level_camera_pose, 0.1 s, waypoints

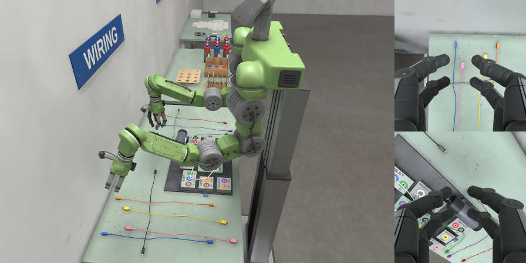R -217 867 1245, -2 100 -3, -67 1 74, 20, tips 18 -18 147, 18 18 147, -18 18 147, -18 -18 147. L -322 802 757, -41 91 3, 8 0 100, 29, tips 18 23 147, 18 -23 147, -18 -23 147, -18 23 147. Base. Camera 1925, 0 59 81, 100 0 0
R446717561498600497433501574020t500500500i500500500m500500500r500500500 L420701439459591503508500600029t500500500i500500500m500500500r500500500 B500500500

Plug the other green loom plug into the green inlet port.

R441713566492600494443500582020 L420701439460592503508500600029
